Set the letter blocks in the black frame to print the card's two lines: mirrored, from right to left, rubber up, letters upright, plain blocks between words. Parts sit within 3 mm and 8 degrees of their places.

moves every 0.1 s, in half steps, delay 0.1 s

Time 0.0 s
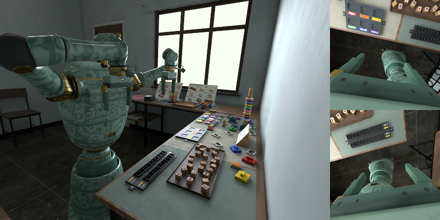C514 R455538412500600500449500414110e407491359 L509532495500600499448499414110e511493567

hold
R498498500
R498494500
R498488500e498490502 L498500500e500496500
R498484502e497484503 Le498490502
R498480502e495480505 Le498488502
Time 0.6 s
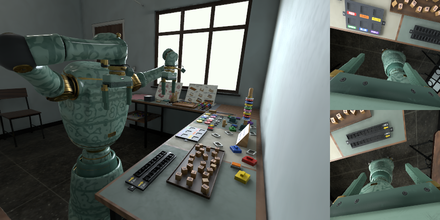C514 R455536412500600500449500414110e407490359 L510532495500600499448499414110e511493567

R498476500e495478505 Le498490502
R500472500e493474506 L500502500e498488502
R498468500e491468508 Le497484503
R498464500e491466508 Le497482503
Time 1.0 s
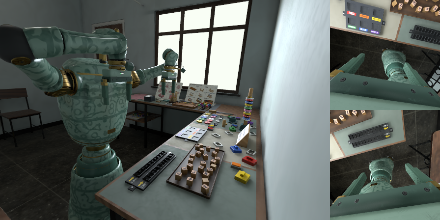C514 R455531413500600500449500414110e406485360 L510532495500600499448499414110e510490567

R498462500500500498500e491462508 Le497480503
R498460500e490456508 Le497478503
R498458500e490454510 Le495478503
R500456500e492456510 Le495480503
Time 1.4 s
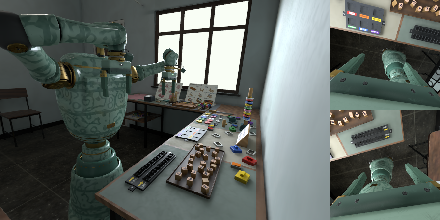C514 R455523413500600500449500414110e404477362 L510532495500600499448500414110e510486568

R500456500e492456510 Le497478503
R500456500e492454510 L498498500e495476503
R498456500e492454510 Le495476503
R500456500e494456510 Le496478501
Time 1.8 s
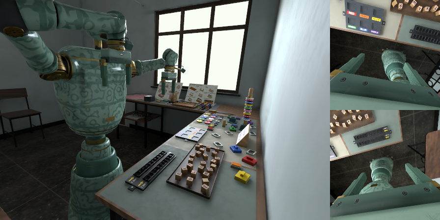C514 R455513413500600500449500414110e402467364 L510532495500600499448500414110e509481569

R500456500e494454510 Le496476501
R500460500e493454508 Le496474501
R500462500e493458508 L498498500e496476501
R500464500e495462507 Le496480501
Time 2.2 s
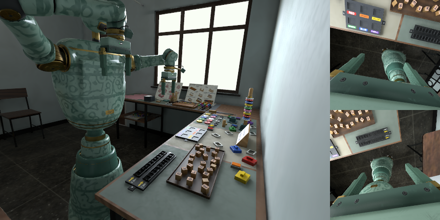C514 R455504413500600500449500414110e400457366 L510532495500600499448500414110e508475569

R498468500e495466507 L500498502e496482501
R500470500e495468505 Le496482501
R500474500e497474505 L498496500e498486500
R500478500e499478504 Le498488498
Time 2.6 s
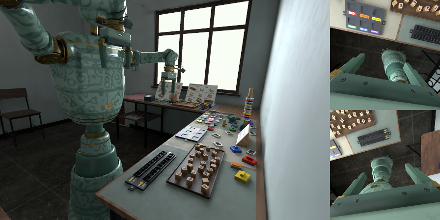C514 R455497412500600500449500414110e399449368 L510532495500600499448500414110e507471569

R498484500e498486502
R500488500e498488502
R500492500
hold
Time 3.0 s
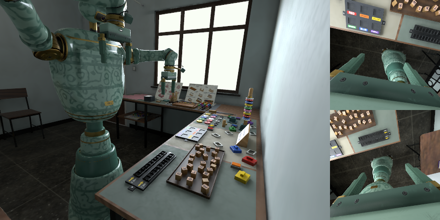C514 R455494412500600500449500414110e399446368 L509532495500600499448500414110e507470568

R498498500500500502500
hold
hold
B501500498
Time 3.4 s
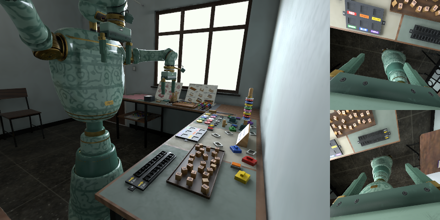C514 R455493412499600500449500414110e399445368 L509532495500600499448499414110e507469568

B503502491
B506506480
B510509468
B514511457
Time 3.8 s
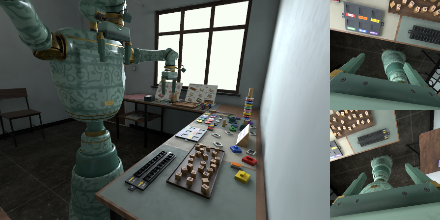C514 R454493411499600500446500416110e397445368 L511532492500600499446500416110e511469565

B517514448
B519516439
B522518431
B524519427
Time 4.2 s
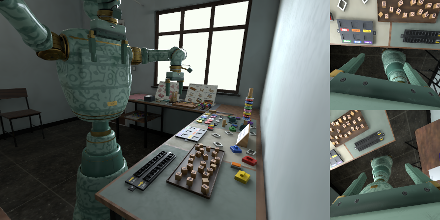C514 R450493403499600500434500425110e387445370 L518532475500600499434499425110e529469548

B525519424
B526520422
B526520421
B525519424
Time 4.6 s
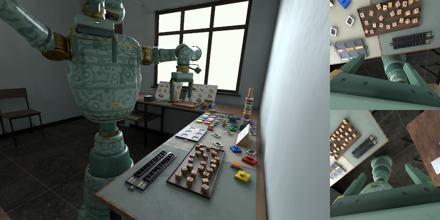C514 R442493394499600500419500442110e373445376 L525532448500600499418499442110e551469516

B523518430
B521517435
B518515442
B515512452
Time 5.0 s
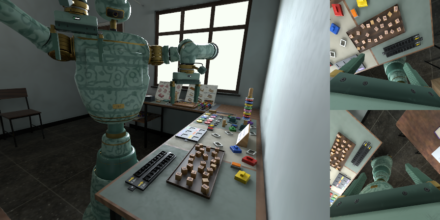C514 R432493386500600501408500461110e360445384 L525532422500600499408499461110e565469482

B512510463
L498498502 B509507473
B505504485
hold
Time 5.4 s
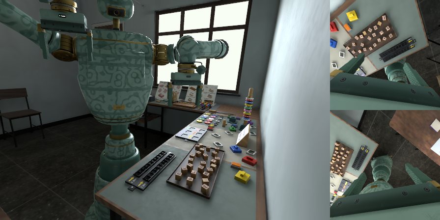C514 R426493383500600501404500472110e355445389 L522532407500600499404499472110e570469463

hold
hold
hold
hold
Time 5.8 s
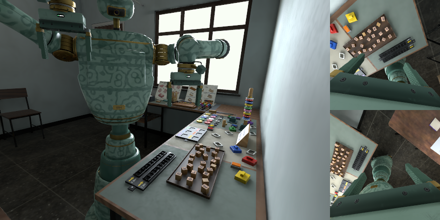C514 R426493383500600501404500473110e354445390 L522532406500600499404499473110e570469461

L506510501500516500460
L513522501500534500460
L519538502500554500460
L525548501500570500460
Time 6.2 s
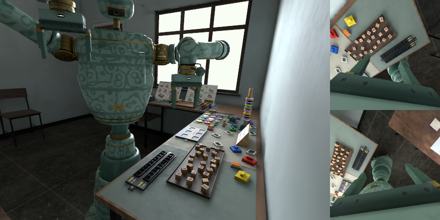C514 R426493383500600501404500473110e354445390 L523534406500600499401500485070e570471462

L527554500500578502473
L527556500500580502500
L527556500500580500500
L527556500500580500500
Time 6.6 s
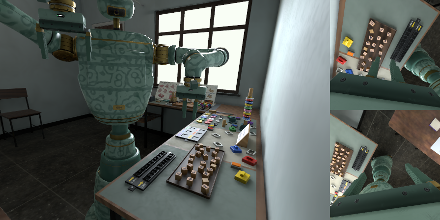C514 R426493383500600501404500473110e354445390 L529546406499600500408499540029e572479465

L527556500500582500500
L525556501498582500500
L525556501498582500500
L525556501498580500500
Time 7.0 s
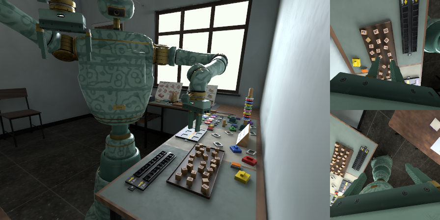C514 R426493383500600501404500473110e354445390 L535558406499600501447499585029e572486467

L522556499500580500500
L522556499500580500500e496520499
L523556501498580500500e496518499
L523554501498580500500
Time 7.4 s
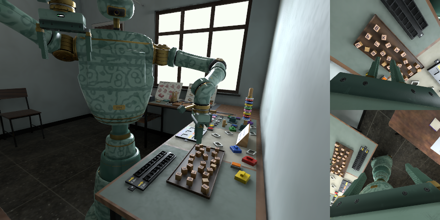C514 R426493383500600501404500473110e354445390 L540571406500600501504499600029e571492467

L518550500498572500500
L514540499498558500500
L510528500500538500500
L506518501500520500500
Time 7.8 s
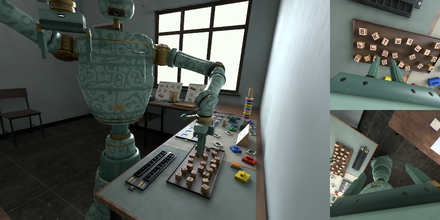C514 R426493383500600501404500473110e354445390 L544582406500600500554500584029e570496467

L502508502498508500500
hold
L500498500500500500500
hold
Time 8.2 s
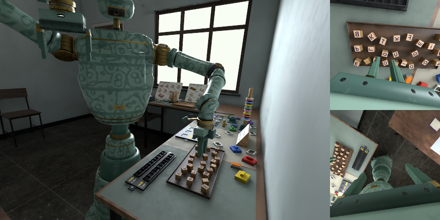C514 R426493383500600501404500473110e354445390 L545585406500600500562500579029e569497467

hold
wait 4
L498498502
hold
hold
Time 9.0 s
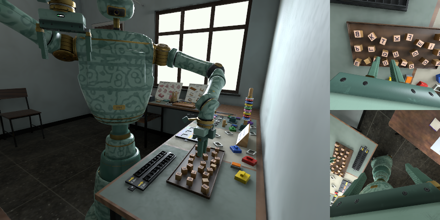C514 R426493383500600501404500473110e354445390 L545585406500600500562500579029e569497467

hold
L502512500
L503526497500502500500
L503536497
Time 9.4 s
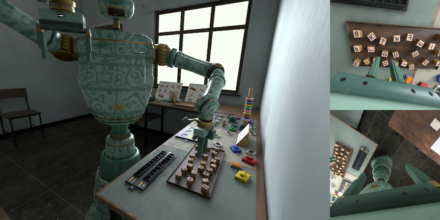C514 R426493383500600501404500473110e354445390 L545586406500600500562500579029e569498467

L504544499500502498500
L502552500
L500554500
L500546500
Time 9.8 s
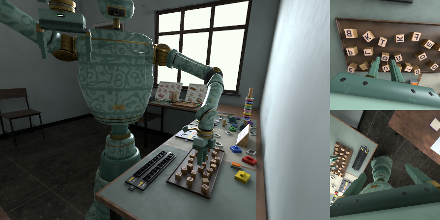C514 R426493383500600501404500473110e354445390 L546598405500600500563500578029e566504463

L500536500
L500520500
hold
hold
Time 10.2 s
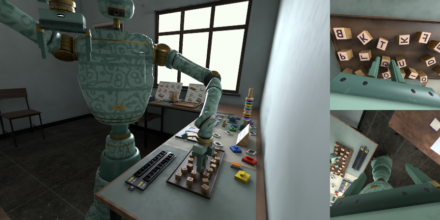C514 R426493383500600501404500473110e354445390 L546603405500600500563499578029e564507462

L498498500500500500484
hold
hold
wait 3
L500468502
